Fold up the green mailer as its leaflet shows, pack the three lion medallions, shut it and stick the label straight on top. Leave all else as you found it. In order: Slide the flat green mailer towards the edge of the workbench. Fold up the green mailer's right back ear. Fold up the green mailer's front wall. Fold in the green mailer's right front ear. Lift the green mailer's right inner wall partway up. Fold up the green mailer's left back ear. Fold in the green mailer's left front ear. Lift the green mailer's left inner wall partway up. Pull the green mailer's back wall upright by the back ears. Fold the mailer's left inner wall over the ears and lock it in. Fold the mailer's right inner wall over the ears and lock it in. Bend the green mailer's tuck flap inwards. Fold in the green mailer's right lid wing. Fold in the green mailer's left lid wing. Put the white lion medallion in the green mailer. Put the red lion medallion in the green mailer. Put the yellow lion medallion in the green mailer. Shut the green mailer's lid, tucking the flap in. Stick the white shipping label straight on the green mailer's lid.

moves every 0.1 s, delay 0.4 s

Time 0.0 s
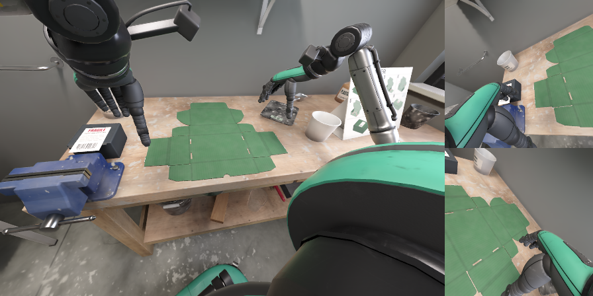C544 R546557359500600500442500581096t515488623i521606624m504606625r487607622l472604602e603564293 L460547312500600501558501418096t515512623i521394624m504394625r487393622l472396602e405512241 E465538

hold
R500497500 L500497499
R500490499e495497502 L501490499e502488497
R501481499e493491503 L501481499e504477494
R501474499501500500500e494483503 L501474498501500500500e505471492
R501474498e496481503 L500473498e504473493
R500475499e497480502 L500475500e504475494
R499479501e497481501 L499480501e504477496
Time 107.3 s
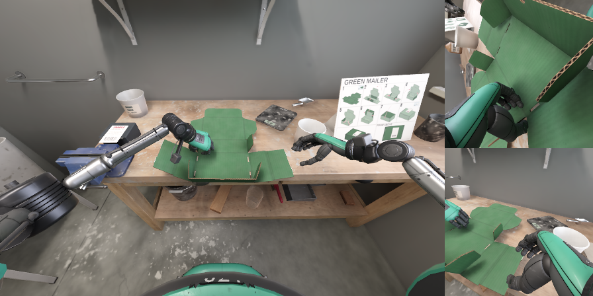C546 R566598336446584505484484598044t515517625i521577626m504576625r488576622l472578610e617573228 L474619361471586542404472491039t515478624i522427625m504421626r488420622l472419609e408572280 E500543

R489492511503487492500t501514498i500493499m500498500 L517495494494486488500i501510501
R489493510503487492500t499500500i500499500m500501500 L517495494494486488500i501506500
R489494510503487492500t500508499i500494499m500497500 L517495494495487489500
R489495510504487492500t499494501i500503500m500499500 L515496493495486490500
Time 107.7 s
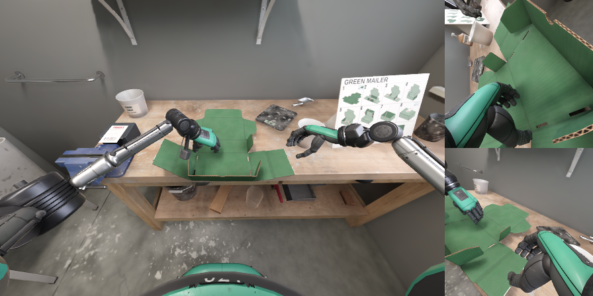C546 R562595340457590498463484591038t515520624i521573625m504574625r488573622l472576609e618571239 L482616358477592530404483478064t515491625i520407625m504417626r488415622l472413609e410573281 E500543

R488497510504487492500 L511497493495484492500
R486499509505487492500i500503501 L508499493495483495500
R485501509506488493500 L506500492496482497500
R485503510506488493500 L505499492496482497500
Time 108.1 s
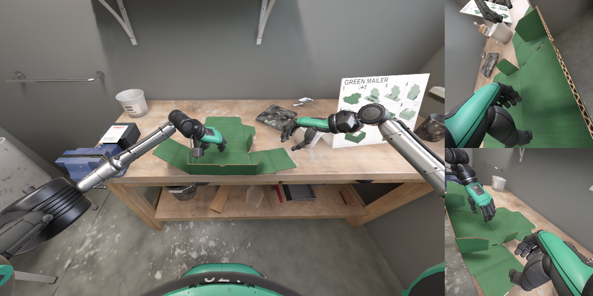C546 R558592345469595495443486581029t515527623i521569625m504572625r488573622l473575609e615571250 L490614354488598519409497459060t515491625i521416625m504416626r488415622l472413609e412577280 E500543

R485504510507487493500 L505500492496482497500
R484504509507487493500 L505500493496482497500
R484504509507488492500 L505500492496482497500
R484503509507488492500 L505500492496482497500
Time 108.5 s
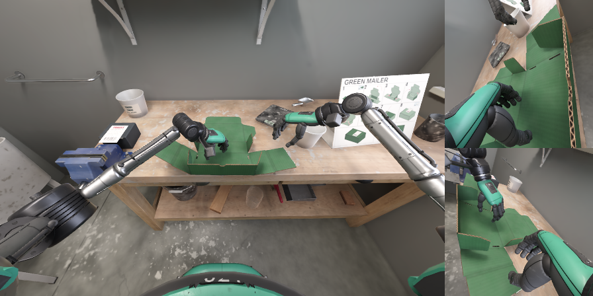C546 R553593349481598498427487567036t515521624i521572626m504572625r488573622l473575609e610572260 L493613351492599509423500437060t515491625i521416625m504416626r488415622l472413609e414580278 E500543

R485504509506488493500 L505500492496482497500
R485504509506488493500 L504501492495482497500
R485504510507487493500 L503503492494483497500
R485503509507487493500 L501508493493484496500
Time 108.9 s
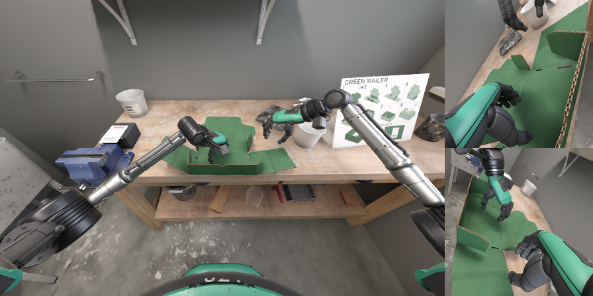C546 R546594354492600506414490551036t515521624i521572626m504572625r488573622l473575609e604573267 L495613347496600502443499418060t515491625i521416625m504416626r488415622l472413609e417583276 E500543

R485504509506488492500 L499513493493486495500
R485504509506488492500 L497517495495491497500
R485504509507487493500 L498518498497496498500e499503495
R485504508507487493500 L500519499e499502496
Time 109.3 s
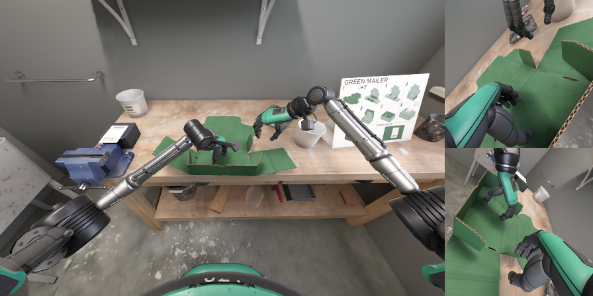C546 R540596358501599515406496533036t515521624i521572626m504572625r488573622l473575609e599573274 L497614344502600493466494406060t515491625i521416625m504416626r488415622l472413609e420586275 E500543

R486504508507488493500 L500521499499499500500m500498500
R490503506505492495500 L499522497
Lm499494502
R500502504500499500500 Lm499494503
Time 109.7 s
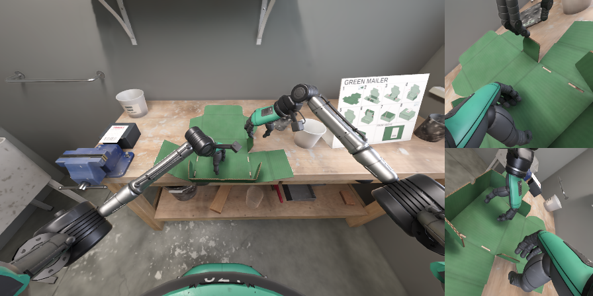C546 R534598363509596525401505514036t515521624i521572626m504572625r488573622l473575609e593572280 L497621342508599488477490403059t515491625i521416625m504418625r488415622l472413609e421589272 E500543

Lm499493503
Li500499501m499492504
Lm499491504r500498501
Li500498501m499490504
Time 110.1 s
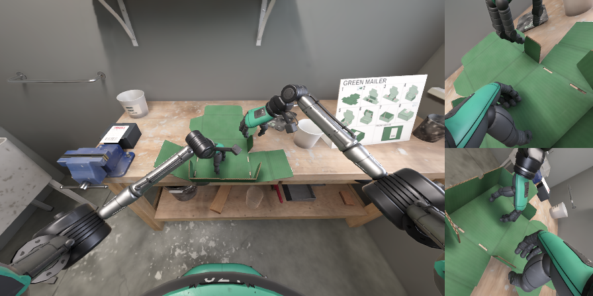C546 R531599365512594532401511505036t515521624i521572626m504572625r488573622l473575609e590571284 L497622344509599492478494403058t515491625i521416625m504420623r488416621l472413609e421590272 E500543

L498521497m500489504
R501502505 Li500498500m500488504r500498500
Lm500487504
Lr500498500
Li500498500m500486504
Lm500485504
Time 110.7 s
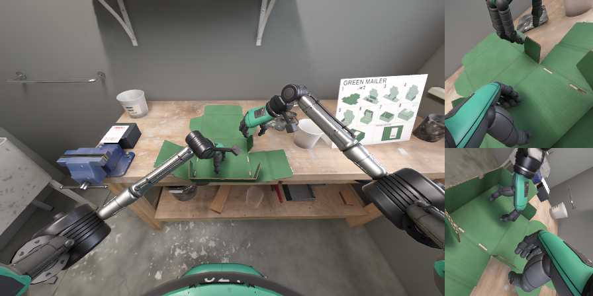C546 R531599366511594532401510505036t515521624i521572626m504572625r488573622l473575609e590571284 L497622344509599493478495403058t515491625i521416626m504420624r487416622l472413609e421590272 E500543

R500502504t500501500i500498500r500498500l500499500 Li500498500m500484504
R499511503t500505500i500495500m500496500r500495500l500495500 Lr500498501
R498523501 Lm500483505
R497530500t500501500i500498500m500500501
R496531500499499500500t501509498i500495499m500498500
R497522501t501500500i500499500m501500500 Lm500482504
